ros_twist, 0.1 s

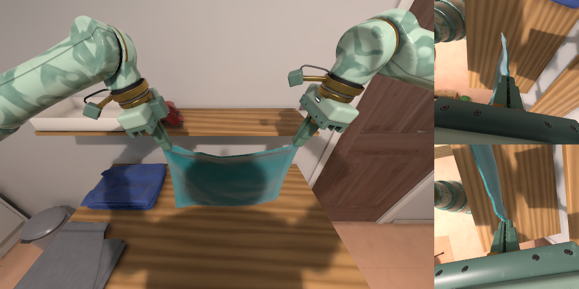R 450 -205 1270, 13 21 -97, 99 0 14, 2. L 442 125 1264, 13 -26 -96, 99 3 12, 3. Base. Head 0 36. Camera 125 0 1489, 81 0 -58, 0 -100 0

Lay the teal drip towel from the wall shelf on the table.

right_twist: {linear: {x: -0.004, y: 0.002, z: -0.092}, angular: {x: 0.00, y: 0.00, z: 0.00}}
right_gripper: {position: 0.000}
left_twist: {linear: {x: -0.003, y: -0.007, z: -0.090}, angular: {x: 0.00, y: 0.00, z: 0.00}}
left_gripper: {position: 0.001}
cmd_vel: {linear: {x: 0.000, y: 0.000}, angular: {z: 0.00}}
head: {pan: 0.00, tilt: 0.00}
